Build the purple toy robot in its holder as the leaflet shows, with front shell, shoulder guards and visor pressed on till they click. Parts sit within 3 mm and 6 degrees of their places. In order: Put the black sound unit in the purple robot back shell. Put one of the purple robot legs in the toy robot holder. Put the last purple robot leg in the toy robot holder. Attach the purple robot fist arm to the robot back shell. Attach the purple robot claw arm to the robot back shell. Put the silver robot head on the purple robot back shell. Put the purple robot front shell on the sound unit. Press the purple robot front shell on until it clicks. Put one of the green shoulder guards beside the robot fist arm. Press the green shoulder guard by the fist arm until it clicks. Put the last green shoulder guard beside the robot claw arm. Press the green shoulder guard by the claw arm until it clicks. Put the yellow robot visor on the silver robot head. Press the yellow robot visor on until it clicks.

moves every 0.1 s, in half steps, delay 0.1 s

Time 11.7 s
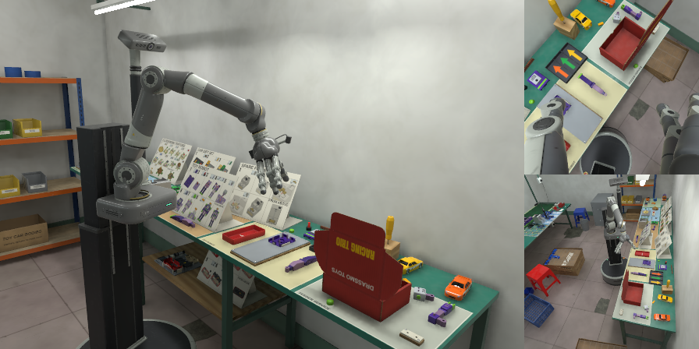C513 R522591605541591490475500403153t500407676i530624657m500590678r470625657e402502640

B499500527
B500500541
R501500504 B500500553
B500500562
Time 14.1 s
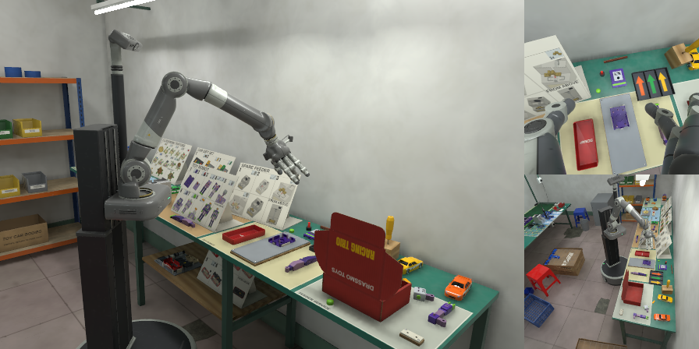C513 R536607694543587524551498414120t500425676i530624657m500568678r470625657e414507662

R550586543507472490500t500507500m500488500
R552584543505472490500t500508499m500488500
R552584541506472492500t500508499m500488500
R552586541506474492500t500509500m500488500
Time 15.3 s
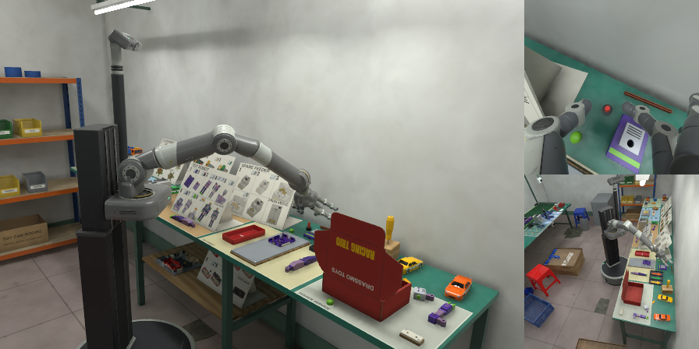C513 R567662721528575559593496462049t500456676i530624657m500528678r470625657e465560651

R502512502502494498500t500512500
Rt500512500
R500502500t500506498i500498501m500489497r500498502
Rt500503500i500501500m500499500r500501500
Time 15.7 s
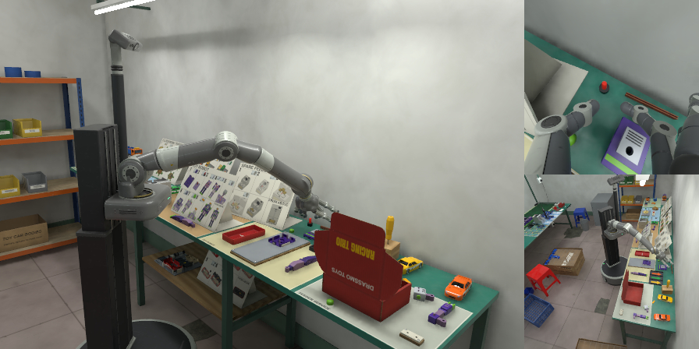C513 R568664721526574562594495466033t500469676i530624657m500525678r470625657e467567651

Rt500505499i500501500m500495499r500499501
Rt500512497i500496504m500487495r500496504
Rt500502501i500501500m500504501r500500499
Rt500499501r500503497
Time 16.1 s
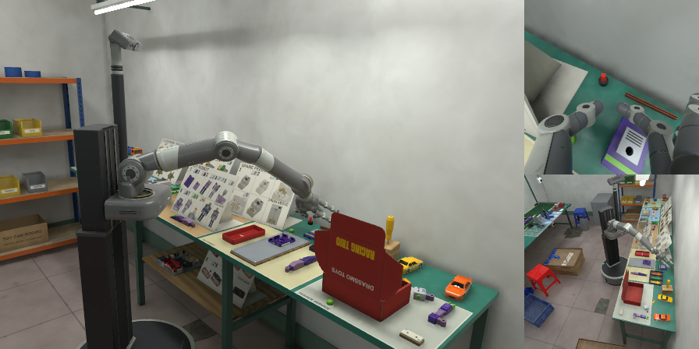C513 R568664721526574562594495466015t500476674i530622659m500514675r470622660e467567651

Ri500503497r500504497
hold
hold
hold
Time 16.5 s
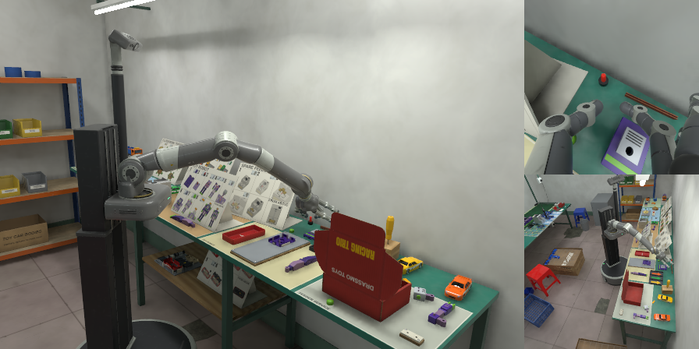C513 R568664721526574562594495466028t500473676i530624657m500525678r470625657e467567651

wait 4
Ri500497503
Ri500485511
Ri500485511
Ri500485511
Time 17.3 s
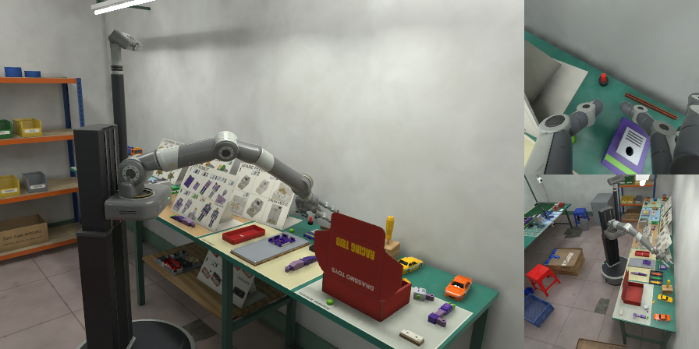C513 R568664721526574562594495466029t500473676i530621661m500525678r470624658e467567651

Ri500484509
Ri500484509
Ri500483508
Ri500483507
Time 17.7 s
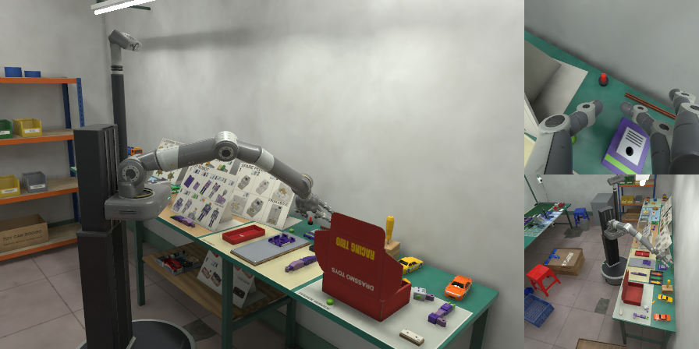C513 R568664721526574562594495466029t500473676i530603673m500525678r470624658e467567651

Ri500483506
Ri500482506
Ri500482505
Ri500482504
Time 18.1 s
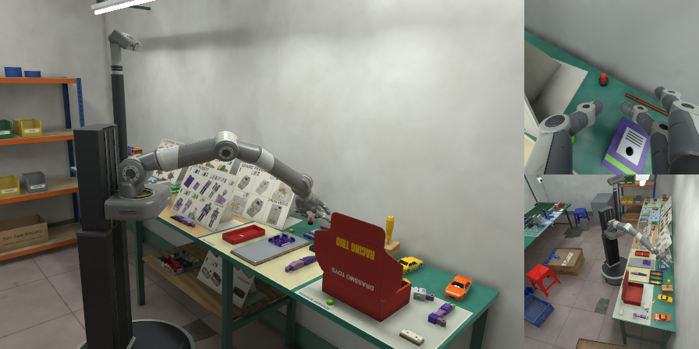C513 R568664721526574562594495466029t500473676i530582681m500525678r470624658e467567651

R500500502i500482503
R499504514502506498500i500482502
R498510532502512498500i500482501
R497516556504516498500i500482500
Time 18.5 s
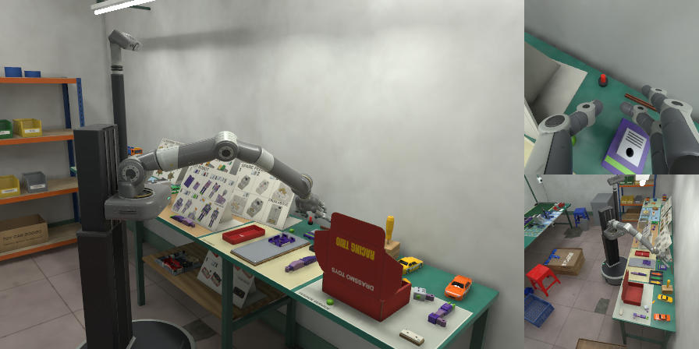C513 R568665722527574562593495464029t500473676i530558686m500525678r470624658e467567651

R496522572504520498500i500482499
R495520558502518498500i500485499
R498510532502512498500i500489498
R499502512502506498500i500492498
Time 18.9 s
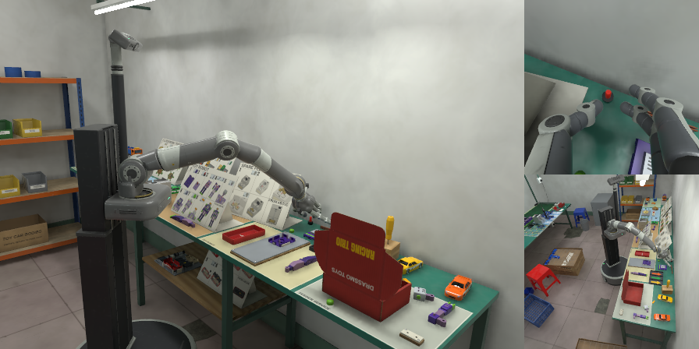C513 R568669735536572559588495453029t500473676i530537686m500525678r470623658e467567658

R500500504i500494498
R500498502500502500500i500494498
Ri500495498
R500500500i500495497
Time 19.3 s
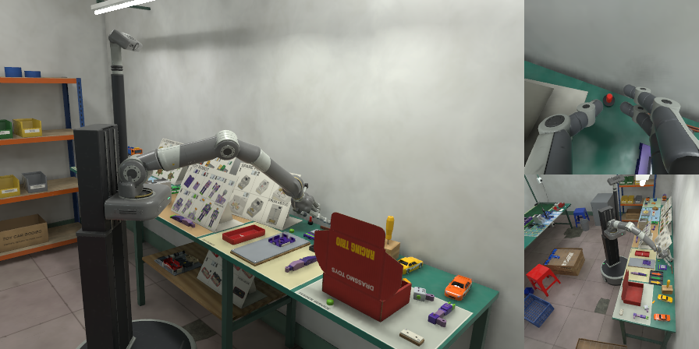C513 R568669737538572559586495450029t500473676i530528684m500525678r470623658e467567659

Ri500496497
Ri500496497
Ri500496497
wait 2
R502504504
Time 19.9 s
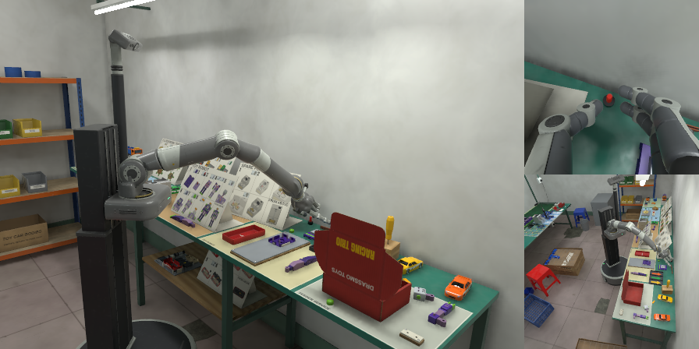C513 R568669737538572559586495449029t500473676i530519678m500525678r470623658e467567659

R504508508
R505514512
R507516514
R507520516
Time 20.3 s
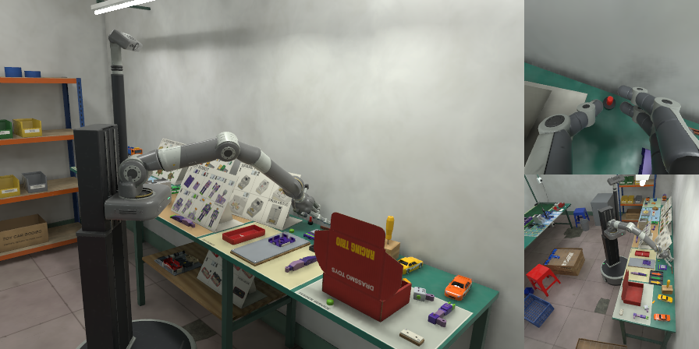C513 R569671739538572559586496450029t500473676i530519678m500525678r470623658e467569660

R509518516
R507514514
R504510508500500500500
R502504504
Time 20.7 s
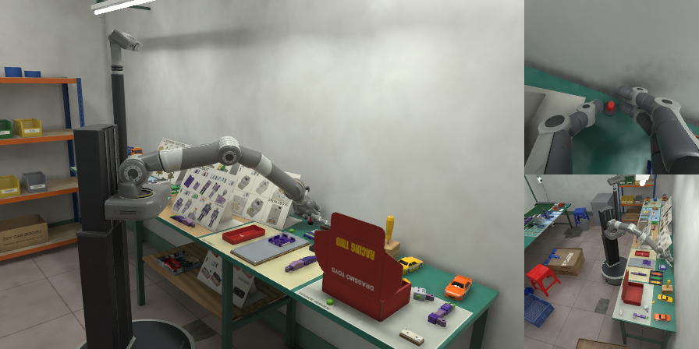C513 R570675743538572559586495450029t500473676i530519678m500525678r470623658e468574664

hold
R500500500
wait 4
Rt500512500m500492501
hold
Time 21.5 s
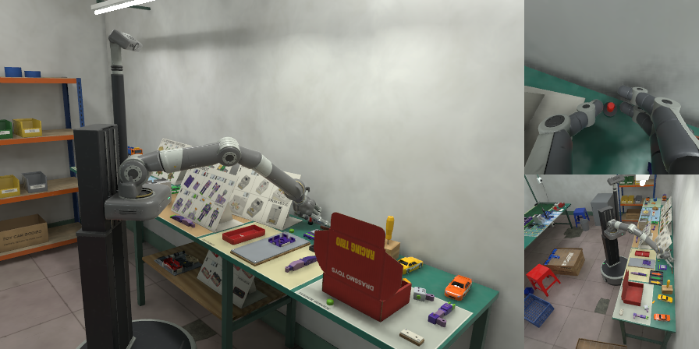C513 R570675743538572559586495450029t500473676i530519678m500525678r470623658e468575665

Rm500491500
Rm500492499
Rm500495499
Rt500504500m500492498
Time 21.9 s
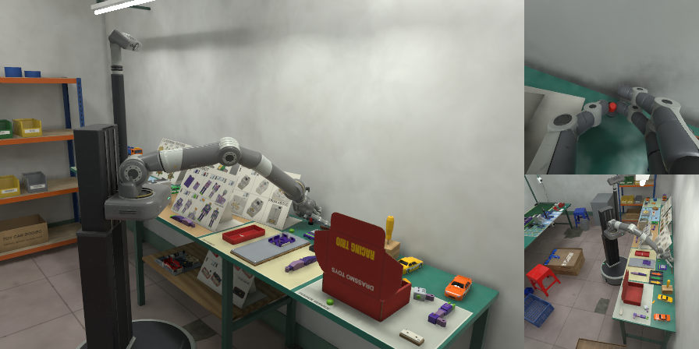C513 R570675743538572559586495450010t500483676i530519678m500516679r470623658e468575665

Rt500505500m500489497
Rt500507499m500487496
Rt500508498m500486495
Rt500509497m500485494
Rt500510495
